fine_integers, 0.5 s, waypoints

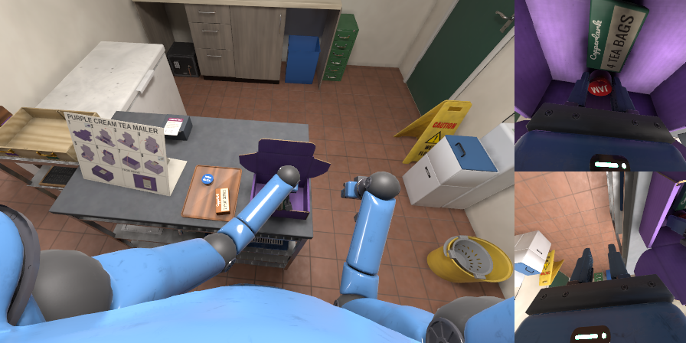R 487 -285 150, 38 -1 -93, 1 100 0, 30. L 550 -57 26, 30 0 -95, 1 100 0, 40. Base. Camera 100 7 837, 55 6 -83, 10 -99 0
48688,-28480,15016,185,27535,-52,3027,54957,-5666,2598,139,28345,18,4037,0,0,0

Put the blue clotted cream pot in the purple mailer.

48670,-28448,15072,185,27537,-55,3027,54957,-5666,2598,153,28336,5,5237,-7,-30,-5
